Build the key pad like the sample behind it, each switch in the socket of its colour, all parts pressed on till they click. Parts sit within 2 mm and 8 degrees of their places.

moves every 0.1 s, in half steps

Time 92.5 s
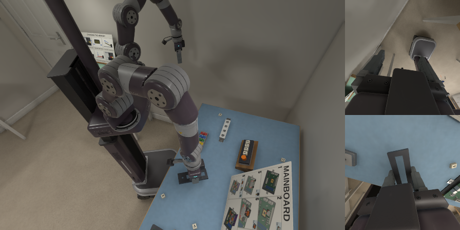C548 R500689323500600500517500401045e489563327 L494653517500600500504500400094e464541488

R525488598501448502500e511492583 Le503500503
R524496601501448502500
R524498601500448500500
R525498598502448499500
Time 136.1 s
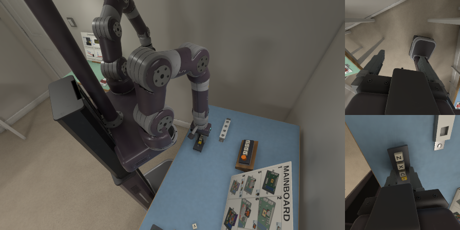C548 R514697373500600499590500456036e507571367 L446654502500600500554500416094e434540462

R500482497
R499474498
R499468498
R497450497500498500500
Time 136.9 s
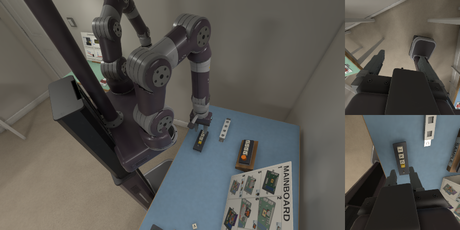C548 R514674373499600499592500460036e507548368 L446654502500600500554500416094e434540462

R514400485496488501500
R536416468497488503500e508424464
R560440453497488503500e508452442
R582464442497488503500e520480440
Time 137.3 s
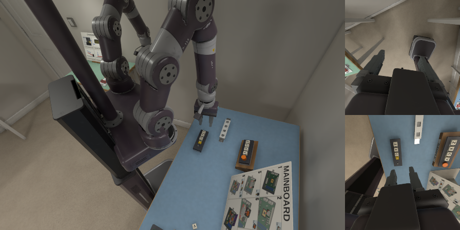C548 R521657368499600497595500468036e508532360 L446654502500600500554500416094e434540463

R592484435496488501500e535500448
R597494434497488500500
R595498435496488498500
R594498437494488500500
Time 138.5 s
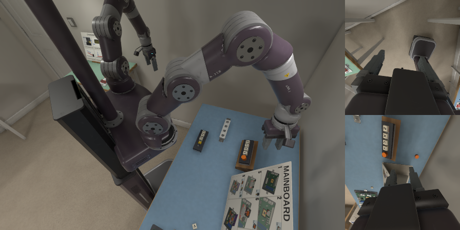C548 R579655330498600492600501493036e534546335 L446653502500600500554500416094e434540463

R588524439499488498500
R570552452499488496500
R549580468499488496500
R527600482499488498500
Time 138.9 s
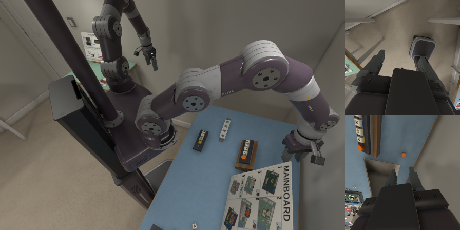C548 R594665320500600492600501502036e543560330 L446653502500600500554500416094e434540463

R509608492499488498500
R500602497500488497500
R499590498500490497500
R499572498499494498500
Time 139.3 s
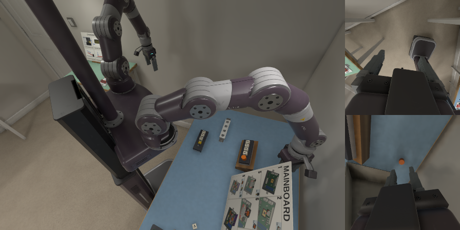C548 R595686319500600492600501510036e549576329 L446653502500600500554500416094e434540463

R497554500499496498500
R498530501
hold
hold
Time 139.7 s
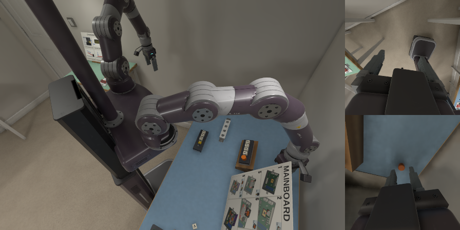C548 R595694319501600491599500512036e551583329 L446653502500600500554500416094e434540463

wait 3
R497498500
hold
hold
R495512497
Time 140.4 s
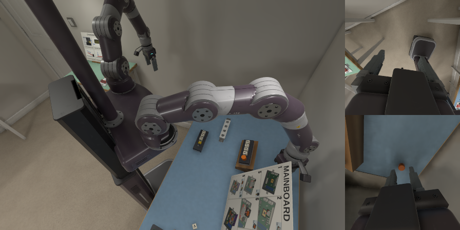C548 R595694319501600491599500512036e550582329 L446653502500600500554500416094e434540463

R493524495
R493534495
R497534497
R497528500
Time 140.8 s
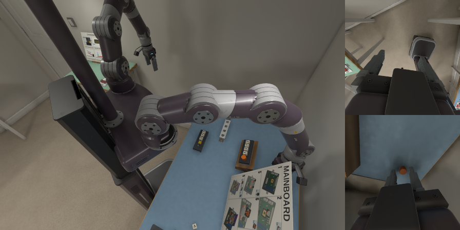C548 R594700318501600491599501512036e551588328 L446653502500600500554500416094e434540463

R498516501
R500506500
hold
hold
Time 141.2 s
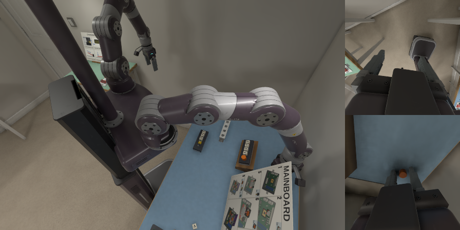C548 R595703319501600491599500512036e551590328 L446653502500600500554500416094e434540463

R497498500
R497498500500500500464
hold
hold
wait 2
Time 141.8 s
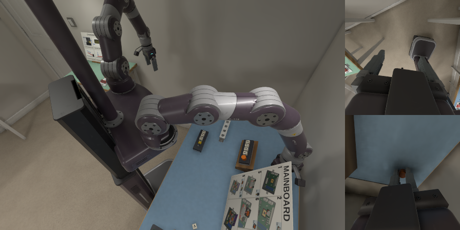C548 R594703319501600491599500512020e551590328 L446653502500600500554500416094e434540463

R499490498
R499482498
R497472500502500499500
R497464500
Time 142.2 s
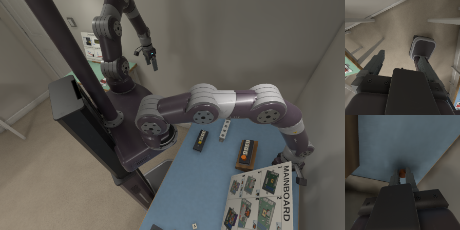C548 R594699319502600492599499512020e551587328 L446653502500600500554500416094e434540463

R498446501
R495432507
R490420528498498501500
R482418553498496501500
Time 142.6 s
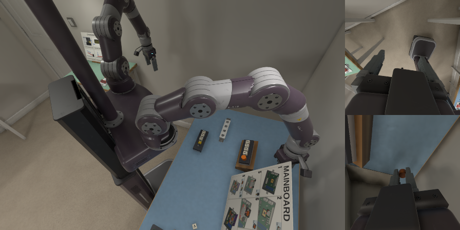C548 R594685322502600491599499512020e549575330 L446653502500600501554500416094e434540463

R474430576501494502500
R466446591
R454456593501496502500
R443458587
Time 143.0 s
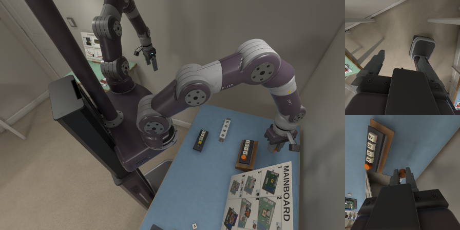C548 R586674340502600491599499516020e544562341 L446654502500600500554500416094e434540463

R434458582501496502500
R427458577501496502500
R423458573501496502500
R419458568501496502500
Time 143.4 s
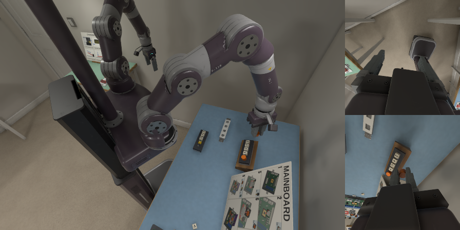C548 R572665356503600491598499518020e534550351 L446654502500600500554500416094e434540463

R415458561500496503500
R412460551500496503500
R414464538501496502500
R422470529501496502500
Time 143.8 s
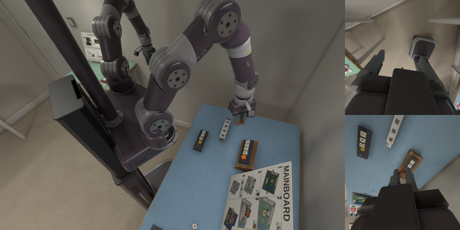C548 R554657366503600491598499521020e522540357 L446654502500600500554500416094e434540463

R435476520
R452482512
R471490507
hold
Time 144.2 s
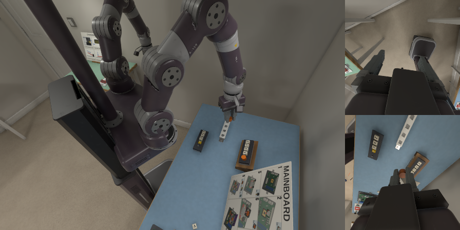C548 R546654369503600491598499522020e515535358 L446654502500600500554500416094e434540463

hold
hold
hold
hold
R499500496
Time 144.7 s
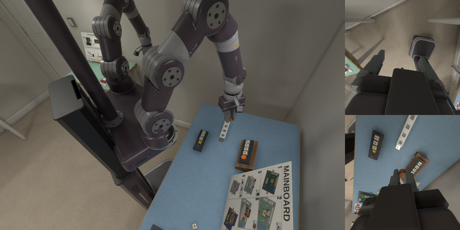C548 R546654369502600491598500522020e515535358 L446654502500600500554500416094e434540463

hold
hold
hold
B500500497
B499500489
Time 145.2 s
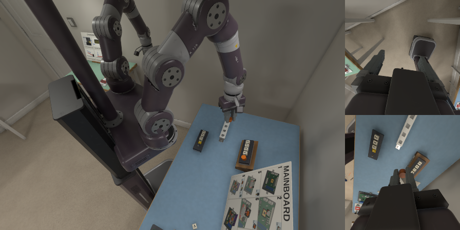C548 R546654368502600491598500521020e515535358 L447654502500600500553500415094e435540463

B499501478
B498502466
B497502455
B496502444
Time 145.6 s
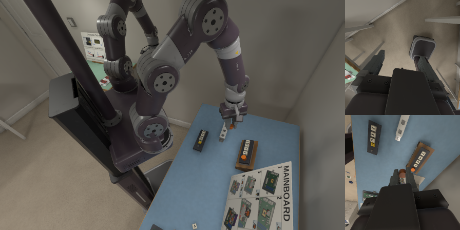C548 R544654356501600491599500510020e513535351 L460654500500600500544500410094e442540463

B497503436
B496503430
B496503424
R499498498 B495503420
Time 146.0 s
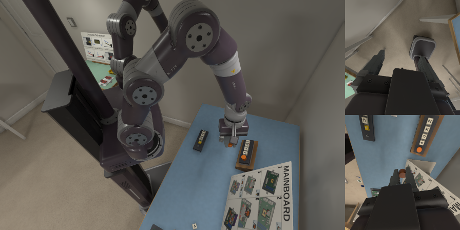C548 R537654334499600491599500490020e506535336 L485654492500600500524500403094e459540459

B495504418
B495504419
B496504421
B496503426
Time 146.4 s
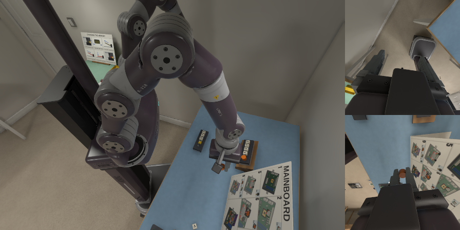C548 R524654311497600492594500467020e494535320 L510653477500600500501500400094e477540451

B496503431
B497502439
B497502448
B497502459
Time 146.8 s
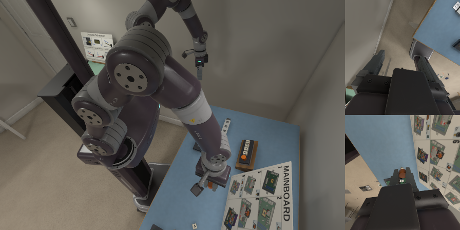C548 R512654296496600492587500451020e483535310 L526654463500600500484500401094e490540442

B498501470
B499501482
hold
hold
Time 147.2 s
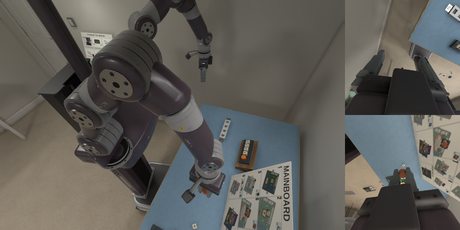C548 R508654293496600492585500447020e478535308 L529654459500600500480500402094e494540439

hold
hold
hold
R497508521
R498520547500498500500
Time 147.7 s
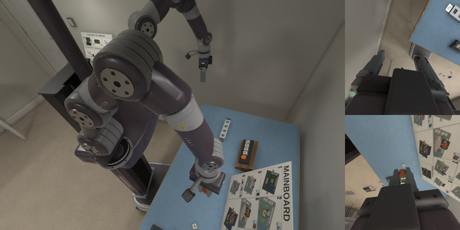C548 R508655295496600492585500447020e479536309 L529653459500600500480500402094e494540439

R498532574
R500538591502496499500
R498542600503496500500
R497544603503496500500
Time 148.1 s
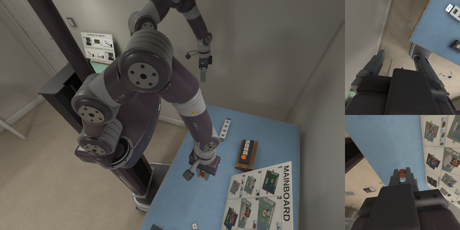C548 R508662312495600491586500449020e485540319 L529654459500600500480500402094e494540439

R496544605503496500500
R496544605503496497500
R497544603503496497500
R499544605503496500500
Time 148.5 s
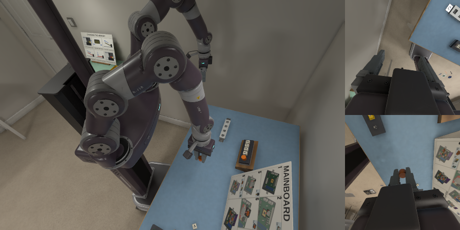C548 R508672334496600491588499452020e489548335 L529654459500600500480500402094e494540439

R497544603503496500500
R496544602503496500500
R495544589503496500500
R496544575503496500500
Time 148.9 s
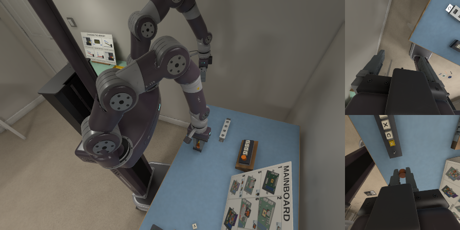C548 R508681355496599491589500454020e491557350 L529654459500600500480500402094e494540439

R498542549
R498538528
R499522511
hold
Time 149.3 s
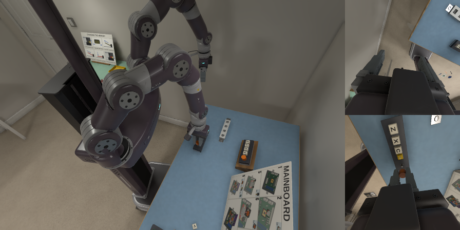C548 R508689362496600492589500455020e492565356 L529654459500600500480500402094e494540439

hold
hold
hold
R498508501502498499500
R497516503
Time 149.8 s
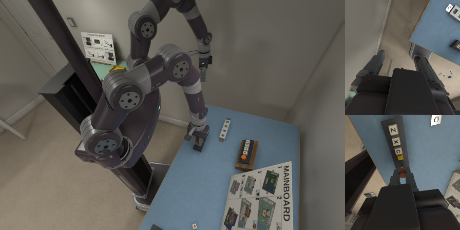C548 R509689362496600492590500456020e492565356 L529654459500600500480500402094e494540439

R498520501
R499520498
R497518497
R497514500
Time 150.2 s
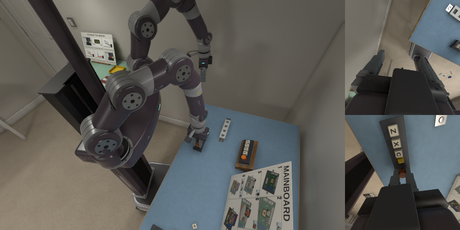C548 R508694362496600492590500456020e494569357 L529654459500600500480500402094e494540439

R497512500
R499512498
R499514498
R499514498
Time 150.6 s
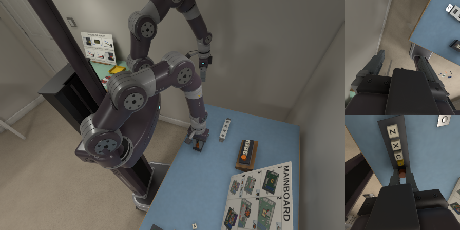C548 R508696363496600492590500456020e494572358 L529654459500600500480500402094e494540439

R499516498
R499522498
hold
hold
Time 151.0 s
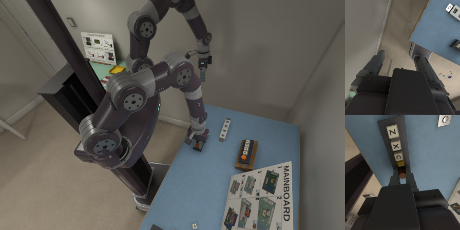C548 R509697363497600492590500456020e494572358 L529653459501600500480500402094e494540439

R497510497
R497502497
R497500497
hold
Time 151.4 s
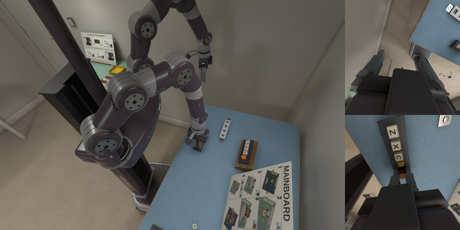C548 R509697363496600493590500456020e494572358 L530654459500600500480500402094e494540439

hold
R497500497500500500516
hold
hold
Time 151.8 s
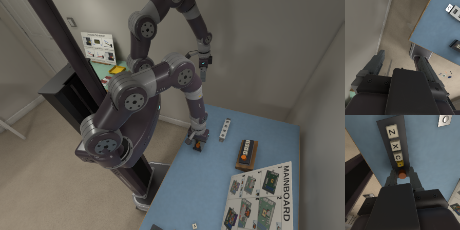C548 R509697363496600493590500456036e494572358 L529654459500600500480500402094e494540439

hold
R497492500
R497476500
R499468498505500496500
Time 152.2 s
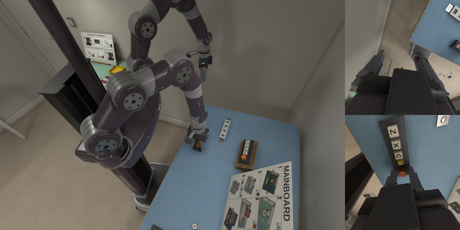C548 R508694363497600493590500456036e494571358 L529654459500600500480500402094e494540439

R497472497513500494500
R497482497515500492500
hold
hold
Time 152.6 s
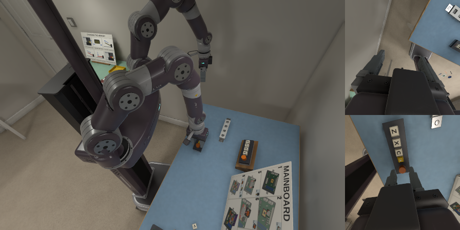C548 R508691362501600500590500456036e493566355 L529654459500600500480500402094e494540439

hold
hold
R499498498500500500464
hold
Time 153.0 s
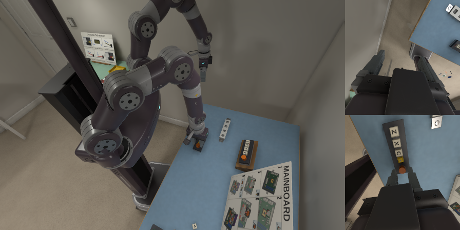C548 R509691363500600500590500456015e493566355 L529654459500600500480500402094e494540439

hold
hold
hold
R499504498
R497508497
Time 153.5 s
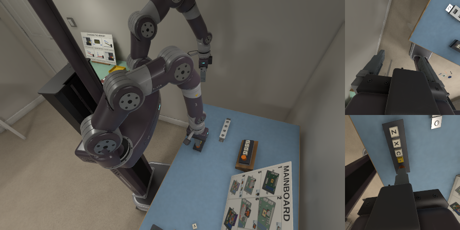C548 R509692363500600500590500456000e493566355 L529654459500600500480500402094e494540439

R496510498
R497510500
R499512498
R499514498
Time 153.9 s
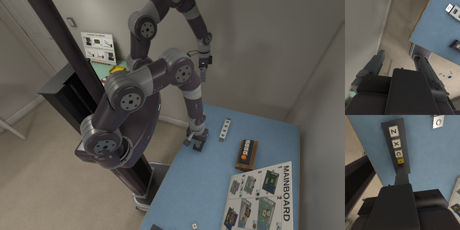C548 R508693363500600500590500456000e494568355 L529653459500600500480500402094e494540439

R499518498
R499522498
R499524498
R499522498
R499514498
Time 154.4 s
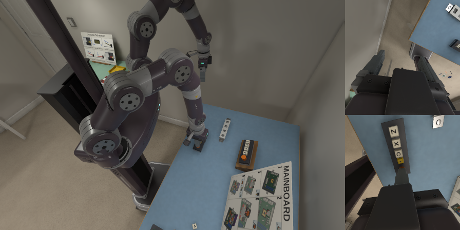C548 R508693363500600500590500456000e494568355 L529654459501600500480500402094e494540439

R499504498
R499490498
R497476497
R496464498
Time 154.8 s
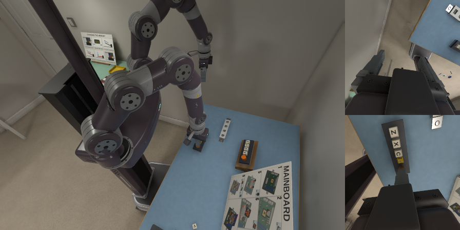C548 R509691363500600500590500456000e493566355 L530654459500600500480500402094e494540439

R496464498
R496478498
hold
hold
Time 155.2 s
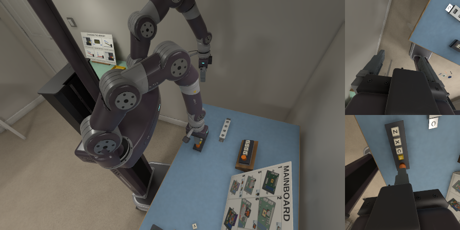C548 R508687362500600500590500456000e492562354 L529653459500600500480500402094e494540439

hold
R499498498
hold
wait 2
R500498497
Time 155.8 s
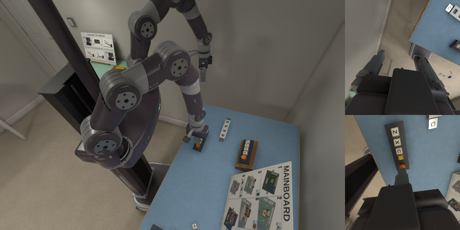C548 R508687362500600500590500456000e492562354 L529654459500600500480500402094e494540439

hold
hold
R496500498
hold
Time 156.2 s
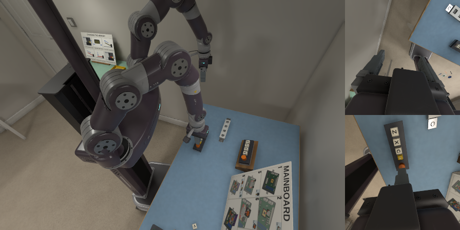C548 R509687362500600500590500456000e492561353 L529654459500600500480500402094e494540439

hold
R497510500
R497532500
R497540500
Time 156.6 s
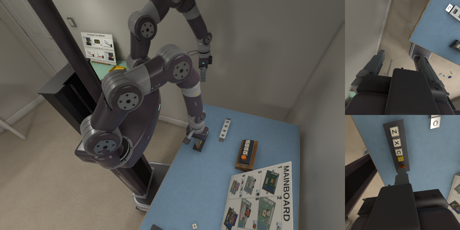C548 R508691362500600500590500456000e493564354 L529654459500600500480500402094e494540439

R496528498
R497516500
R497512500
R497518500
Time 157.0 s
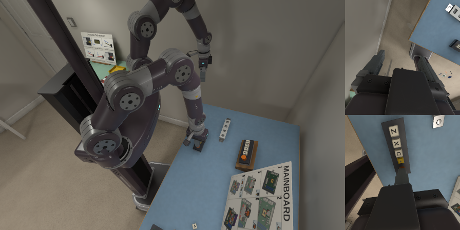C548 R508693362501600500590499456000e494568355 L529653459501600500480500402094e494540439

R497526500
R497528500
R497528500501500502500
R499522498
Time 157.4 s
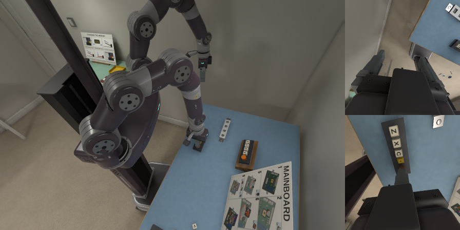C548 R508693362500600500590500456000e494568355 L529653459501600500480500402094e494540439

R497510500
R497498500
R497482500
R497468500
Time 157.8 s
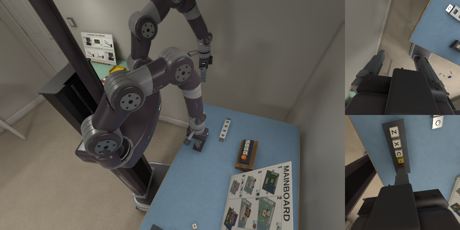C548 R509691363500600500590500456000e493567355 L530654459500600500480500402094e494540439

R495462497
R496472495
R497486497
hold
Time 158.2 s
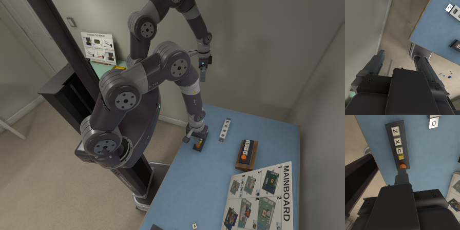C548 R508687362500600500590500456000e492562354 L529653459500600500480500402094e494540439

hold
hold
hold
R495498476500506500532
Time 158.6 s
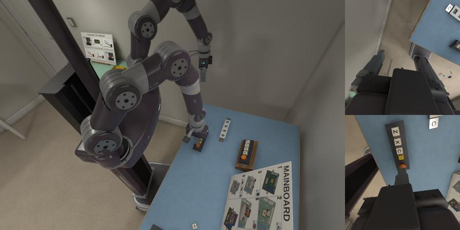C548 R508687362500600500590500456000e491562354 L529654459500600500480500402094e494540439

R492500451500512500500
R488500425500520500500
R485502407500526500500
R484500397500528500500
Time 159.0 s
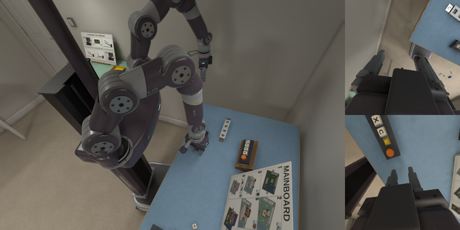C548 R506687346500600500582500442032e494560344 L529654459500600500480500402094e494540439

R482500394500528500500e504498419 Le503502503
R479502391500528500500e493500413 Le503500503
R479502391500530500500
R480502392500530500500
